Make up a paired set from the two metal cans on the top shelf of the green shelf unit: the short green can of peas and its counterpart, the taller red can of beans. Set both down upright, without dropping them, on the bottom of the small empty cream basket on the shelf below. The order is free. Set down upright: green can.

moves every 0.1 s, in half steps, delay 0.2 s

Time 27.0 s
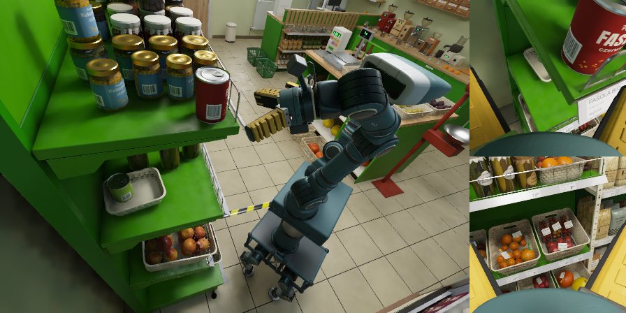C545 R598651536400507496496493600087e685599480 L519562351412545515517500599087e616594378

L484476555500490500500
L490488529
L495494512
hold
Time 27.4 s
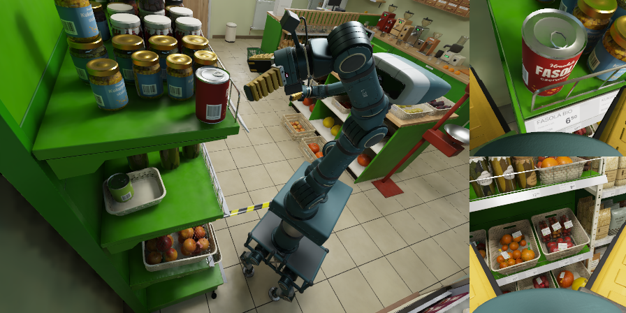C545 R598651536400507496496494600087e685599480 L515554366411546507508500600087e612593384

L500500500500500500500
hold
hold
L488498499500496498500
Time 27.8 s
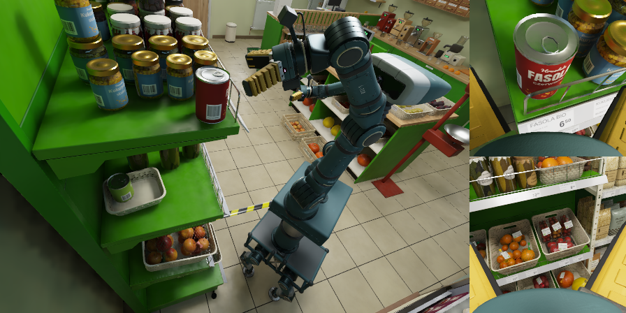C545 R598651536400507496496493600087e685599480 L515554366411546508508500600087e612593384

L472498500500494496500
L448508500498492494500
L434520501498492494500
L442524499500494496500
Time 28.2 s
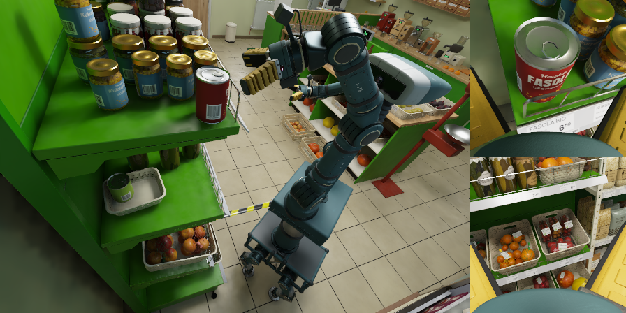C545 R598651536400507496496493600087e685599480 L511553366412547505505500600087e605593384

L458522501500496498460
L474518502500500500460
L482516501500500502460
L488510499
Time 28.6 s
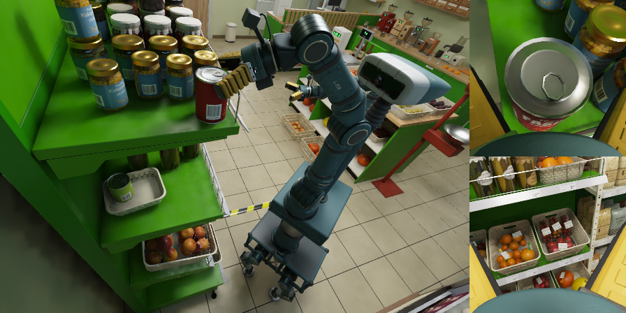C545 R598651536400507496496493600087e685599480 L500558366414550501501500600087e600593383

L496502500500500500460
L498502500500500498490
L500502500500500500490
L500502500500500500490
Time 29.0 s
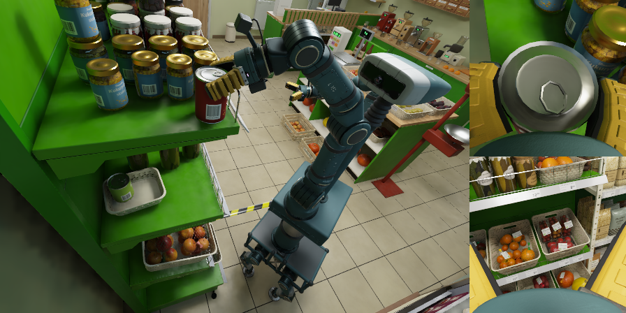C545 R598651536400507496496493600087e685599480 L498560366413550501501500600067e600593383

hold
hold
hold
hold
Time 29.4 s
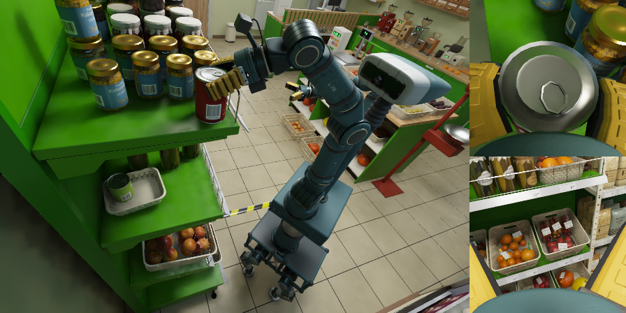C545 R598651536400507496496493600087e685599480 L498560366413550501501500600067e600593384

hold
L498492494
L501484484
L505480462500502500500
L511480441500504500500
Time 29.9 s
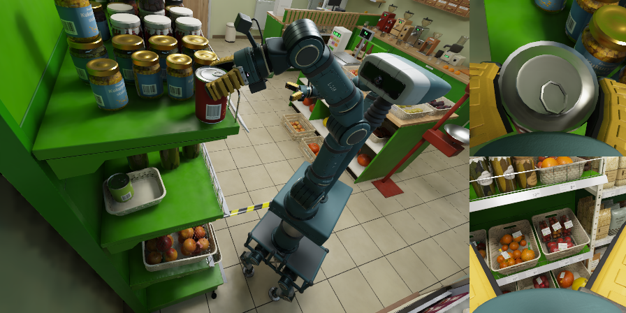C545 R598651536400507496496494600087e685599480 L498559365413550501501500600067e598593382

L513484415500504502500
L512496399500504502500
L506516396500506502500
L499534408500506502500
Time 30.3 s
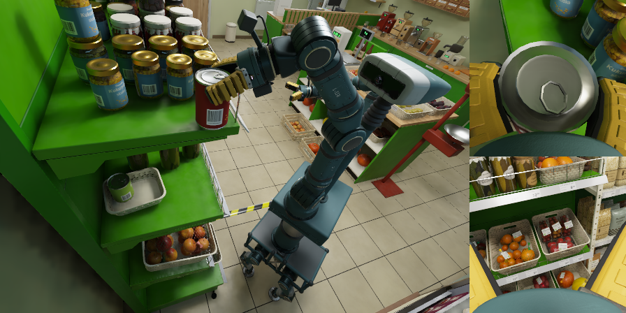C545 R598651536400507496495494600087e685599480 L500556351413550503504500600067e592595373

L490558425500508500500
L481578440500510500500
L473592456500510500500
L470596468500510500500e508498505
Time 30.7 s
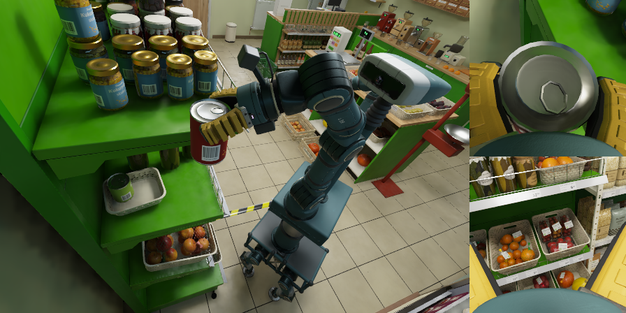C545 R598651536400507496495493600087e685599480 L498566332413549509510500599067e592595368

L470600478500510500500
L469598483500510500500
L467602489500510500500
L464600493500510500500
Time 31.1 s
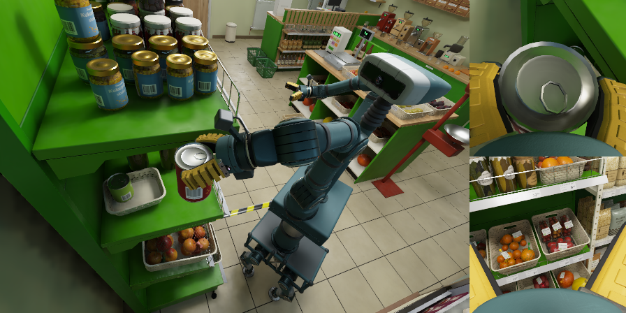C545 R598651536400507496496493600087e685599480 L491588325414549516518500598067e593595368

L462600501500510500500
L461596507500510500500
L457596515500512500500
L452592522500512500500
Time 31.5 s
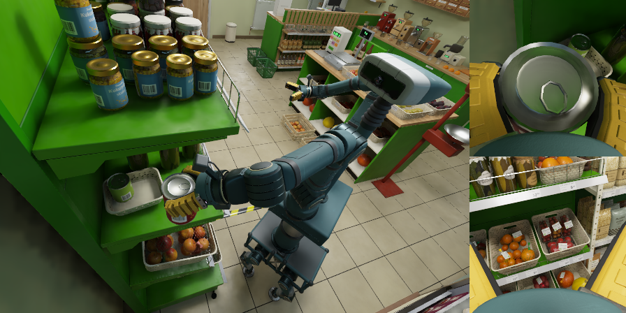C545 R598651536400507496496493600087e685599480 L483610324415548522525500597067e590596365

L449586534500512498500
L446578546500512498500
L443568560500510500500
L442558570500510500500
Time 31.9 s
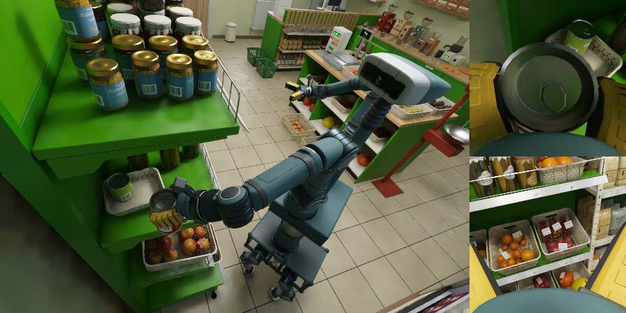C545 R597651536400507496496493600087e685599480 L472630330418549530534500594067e582599361

L444546576500510500500
L443536582500510500500
L443526586500508500500
L445518590500508498500
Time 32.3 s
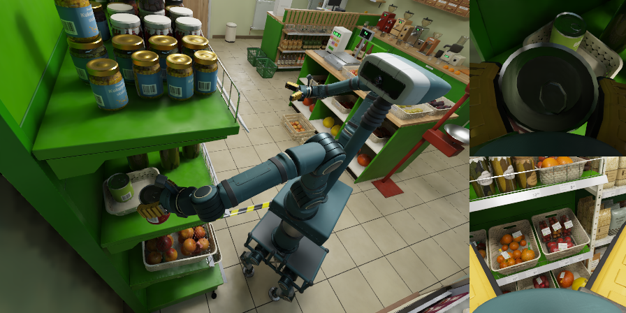C545 R597651536400507496496493600087e685599480 L457643348421549537542500591067e573602360

L449510590498508498500
L455502581498506500500
L467498560
L481496537502502500500
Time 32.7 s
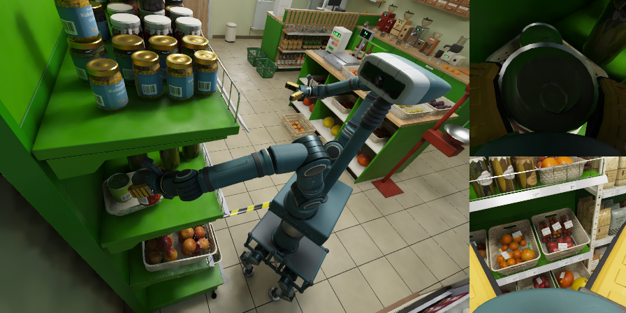C545 R597651536400507496496493600087e685599480 L447647365424550540547500588067e565605361

L493496517
hold
hold
hold
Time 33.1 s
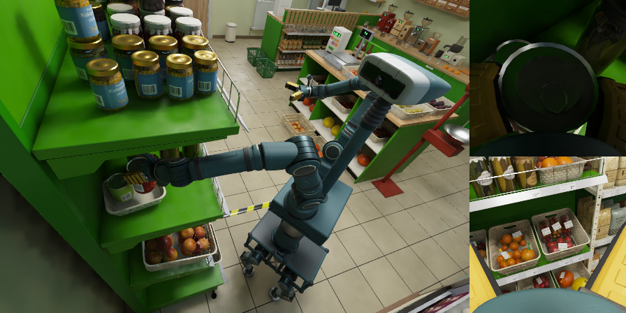C545 R598651536400507496496493600087e685599480 L443647372424550542548500588067e562606361

hold
L502496498
L504496498
hold
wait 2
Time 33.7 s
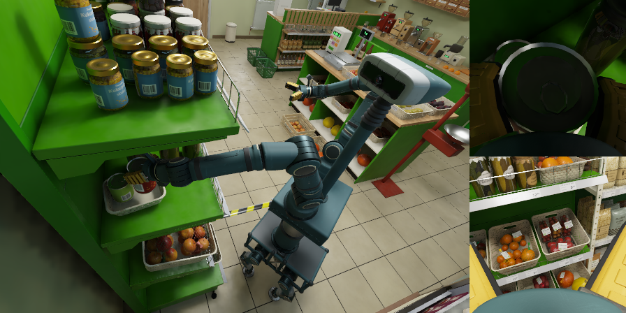C545 R598651536400507496496493600087e685599480 L443647372424550542548500588067e563606361

L500508500500500502500
L500520500502500504500
L500536500502500504500
L500548498
L502554500500500502500
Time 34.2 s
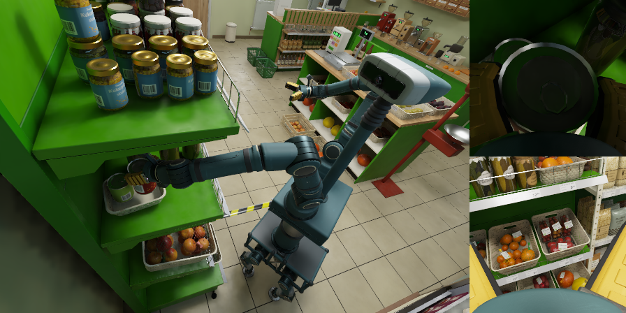C545 R598651536400507496496493600087e685599480 L443651372423548542548500588067e562607361

L502548500
L502536500
L502524500
L502516500
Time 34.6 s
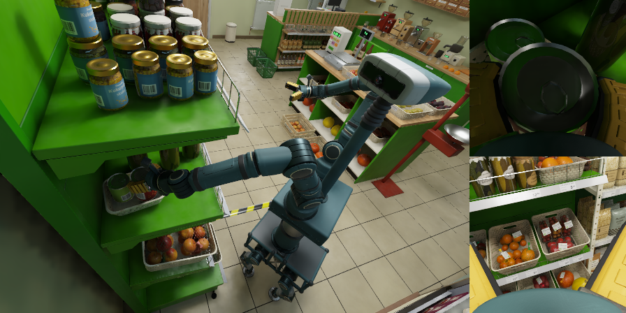C545 R597651536400507496496493600087e685599480 L443661372422547542548500588067e559609360

L502512500
hold
hold
hold
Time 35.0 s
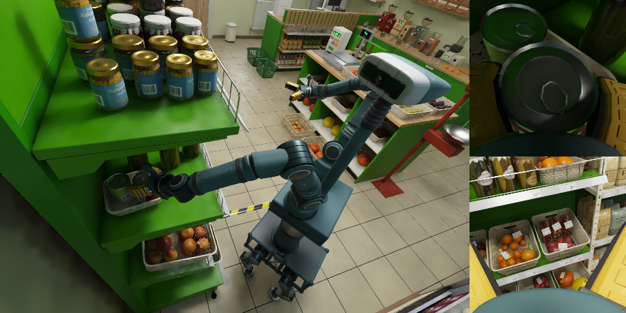C545 R598651536400507496496493600087e685599480 L443664372422547542548501588067e559609359

L500506502500500500515
hold
hold
hold
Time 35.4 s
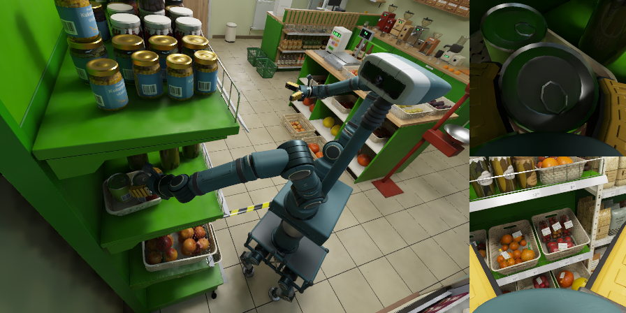C545 R598651536400507496496493600087e685599480 L443664372422547542548501588067e559609359

L498500500
hold
L502498498
L508490497
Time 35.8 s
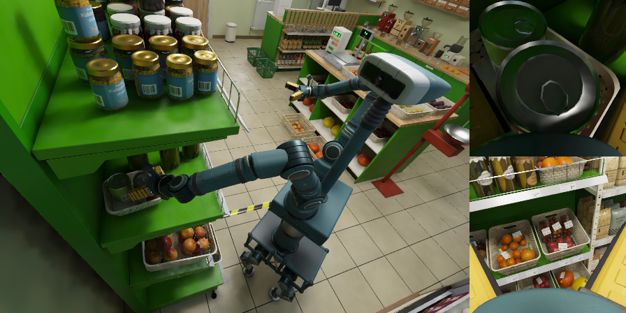C545 R598651536400507496496493600087e685599480 L443665372422547542548501588087e559609359

L517476489
L538458479500500498500
L557448470
L567446465498500496500
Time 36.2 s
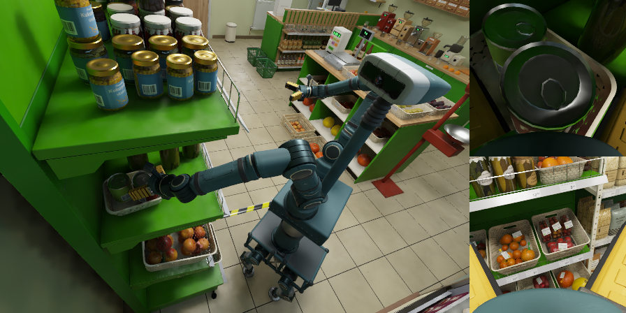C545 R597651536400507496496493600087e685599480 L446661370422547542548500588087e564606360

L567454463
L553466470498502496500
L533482483
L515492491
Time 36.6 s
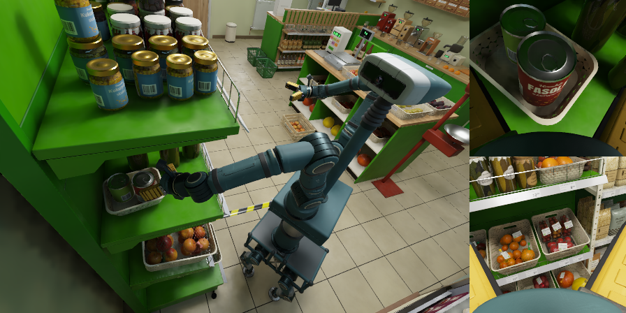C545 R598651536400507496496493600087e685599480 L460650363423549542548500588087e576600361

hold
hold
hold
hold
